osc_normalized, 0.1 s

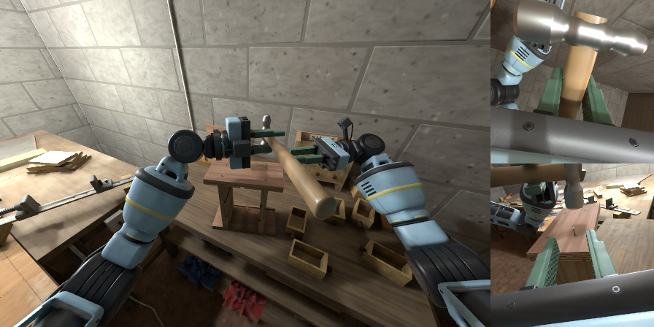R 591 -184 1081, -3 100 -5, 100 3 0, 34. L 550 -111 1155, 12 -99 -1, 12 0 99, 23. Base. Head -4 35. Camera 202 -7 1331, 82 -6 -57, -7 -100 0

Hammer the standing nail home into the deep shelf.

[0.000, 0.000, 0.000, 0.000, 0.000, 0.000, 0.38, -0.002, 0.000, 0.035, 0.000, 0.000, 0.000, 1.00, 0.000, 0.000, 0.000, 0.000, 0.000]
